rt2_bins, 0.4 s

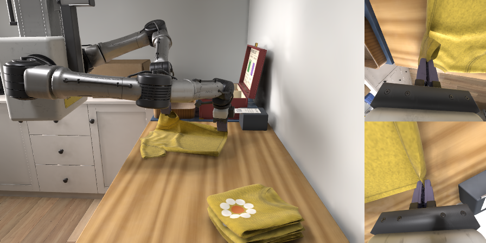R 660 25 50, 8 25 -96, 30 92 27, 4. L 431 70 113, 8 26 -96, -30 -91 -27, 3. Base. Camera 496 -1065 427, 0 95 -31, 100 -1 -1

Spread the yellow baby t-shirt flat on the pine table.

0 126 120 130 148 121 127 255 120 103 118 148 122 128 255 128 128 128
